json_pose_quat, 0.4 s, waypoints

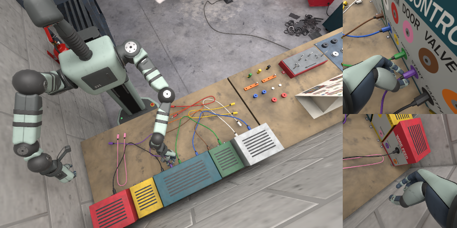R 492 -282 316, -40 -20 -89, 90 8 -42, 12, tips 12 22 104, 13 56 105, 5 37 63, -8 34 56. L 644 141 67, 59 -39 -71, -1 -88 47, 6, tips 12 -27 104, 13 -55 105, 5 -35 59, -8 -33 53. Base. Camera 731 198 1092, -35 8 -93, 41 91 -8
{"right": {"position": [0.492, -0.282, 0.316], "rotation": [0.088, -0.645, -0.728, 0.213], "gripper": 0.012, "thumb": [0.012, 0.022, 0.104], "index": [0.013, 0.056, 0.105], "middle": [0.005, 0.037, 0.063], "ring": [-0.008, 0.034, 0.056]}, "left": {"position": [0.644, 0.141, 0.067], "rotation": [0.233, 0.921, 0.071, 0.303], "gripper": 0.006, "thumb": [0.012, -0.027, 0.104], "index": [0.013, -0.055, 0.105], "middle": [0.005, -0.035, 0.059], "ring": [-0.008, -0.033, 0.053]}, "base": [0.000, 0.000, 0.000]}

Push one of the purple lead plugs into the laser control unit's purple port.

{"right": {"position": [0.492, -0.283, 0.317], "gripper": 0.013, "index": [0.012, 0.057, 0.105]}, "left": {"position": [0.634, 0.146, 0.076], "rotation": [0.231, 0.922, 0.065, 0.302], "gripper": 0.013, "thumb": [0.013, -0.022, 0.104], "index": [0.012, -0.057, 0.106], "middle": [0.005, -0.037, 0.061], "ring": [-0.008, -0.033, 0.056]}}
